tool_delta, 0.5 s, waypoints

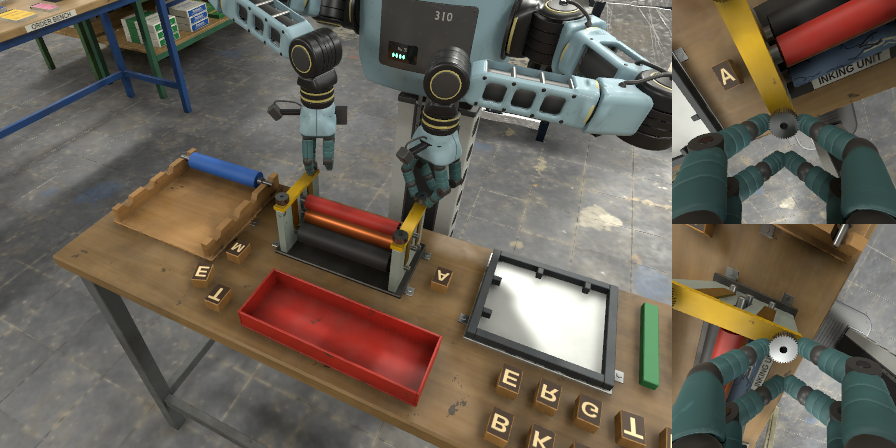R -36 507 733, 0 100 0, 4 0 100, 19, tips 19 -18 130, 19 17 130, -19 6 126, -19 -6 127. L 165 507 643, 1 100 0, -64 0 77, 19, tips 19 17 131, 19 -18 131, -19 -5 127, -19 6 127. Base. Camera 1469, -1 67 74, 100 1 0

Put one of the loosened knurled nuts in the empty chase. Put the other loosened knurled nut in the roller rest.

R513518499500500353485t500515495i500477490m500489494r500511494 L513518499500500353486t500483493i500525488m500511494r500489494 B500500500
